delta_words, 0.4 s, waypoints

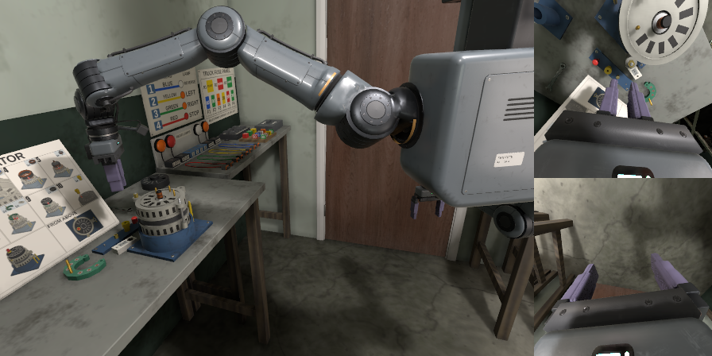R 615 643 1065, 0 100 0, -100 0 -6, 94. L -407 279 700, 0 100 0, 24 0 -97, 21. Base. Camera 1288, -3 38 92, 100 7 0

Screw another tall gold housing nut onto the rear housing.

R right 0 L left 45 down 113 near 2 ccw 24 B500500500
